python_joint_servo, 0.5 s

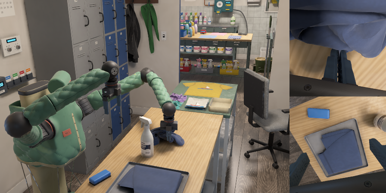R joints 132 43 -93 102 -54 108 -116, 629 -173 1254, 0 0 -100, 0 100 0, 110. L joints 121 44 -120 103 110 -78 -19, 777 231 904, 0 0 -100, 94 34 0, 4. Torso joints 461. Base. Camera 1472 -1411 1861, -44 83 -35, 89 46 -3
right.servo_j([2.310, 0.746, -1.626, 1.775, -0.939, 1.878, -2.026])
right.gripper.move(0.110)
left.servo_j([2.113, 0.765, -2.095, 1.801, 1.916, -1.361, -0.323])
left.gripper.move(0.004)
torso.move(0.461)
base.move(0.000, 0.000, 0.000)

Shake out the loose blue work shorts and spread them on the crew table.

left.servo_j([2.187, 0.767, -2.061, 1.766, 1.980, -1.449, -0.305])
left.gripper.move(0.000)
